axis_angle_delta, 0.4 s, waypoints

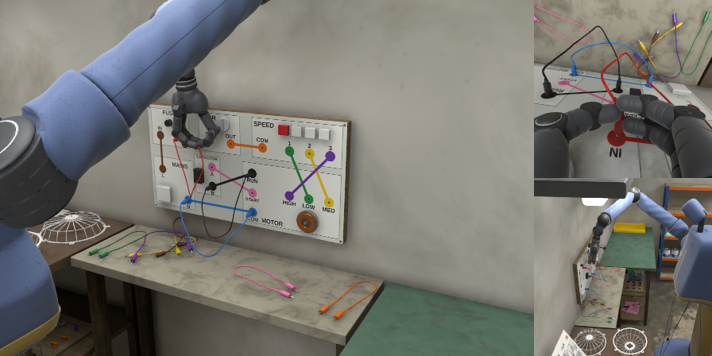R 818 4 1155, 22 0 -98, -11 99 -2, 0, tips 0 -13 160, 15 2 159, -15 10 160. Base. Camera -398 -933 1526, 83 48 -29, 50 -87 -1

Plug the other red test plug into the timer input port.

position: 0.2 0.1 0.0; thumb: 0.0 1.6 -1.1; index: 0.0 -1.0 -0.6; middle: 0.0 -1.3 -0.7
base: 0.0 0.0 0.0
